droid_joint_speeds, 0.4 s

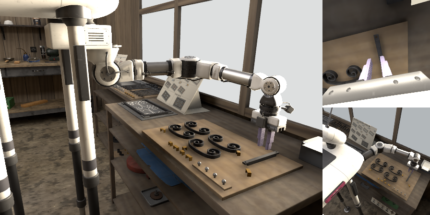R joints 9 93 97 70 85 85 -77, 698 -432 64, 0 0 -100, -1 -100 0, 24. Torso joints 625. Base. Camera -26 -930 434, 47 84 -28, 87 -49 1

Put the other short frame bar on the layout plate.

[0.09, -0.02, 0.01, -0.13, 0.00, -0.01, 0.04, 0.78, 0.000, 0.000, 0.000, 0.000]
